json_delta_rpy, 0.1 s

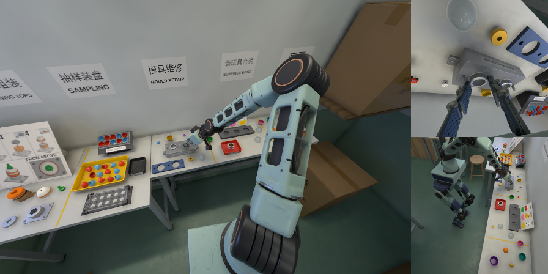R 569 148 867, 42 47 -78, -75 66 0, 42. Base. Head -9 46. Camera 0 123 1495, 69 -10 -72, -15 -99 0

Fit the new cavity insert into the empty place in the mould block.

{"arm": {"grip": 0.36}}
